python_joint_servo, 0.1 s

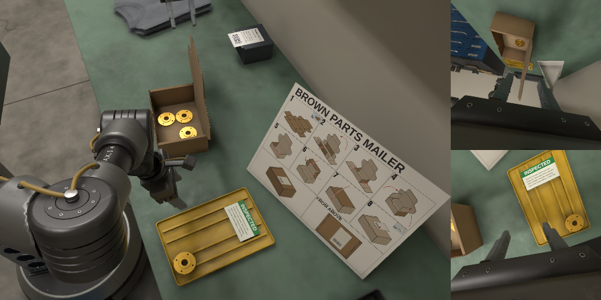R joints 101 37 -117 122 -66 -21 -8, 501 -252 125, 31 0 -95, 1 -100 0, 68. L joints 91 46 -93 77 -54 44 45, 606 233 245, -1 -79 -61, 100 0 0, 50. Torso joints 815. Base. Camera 520 -661 899, 13 54 -83, 97 -23 0
right.servo_j([1.763, 0.647, -2.040, 2.136, -1.145, -0.370, -0.144])
right.gripper.move(0.068)
left.servo_j([1.588, 0.806, -1.617, 1.346, -0.951, 0.765, 0.785])
left.gripper.move(0.050)
torso.move(0.815)
base.move(0.000, 0.000, 0.000)

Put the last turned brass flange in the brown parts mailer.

right.servo_j([1.759, 0.826, -2.090, 2.144, -1.072, -0.403, -0.341])
left.servo_j([1.589, 0.806, -1.617, 1.345, -0.952, 0.765, 0.786])
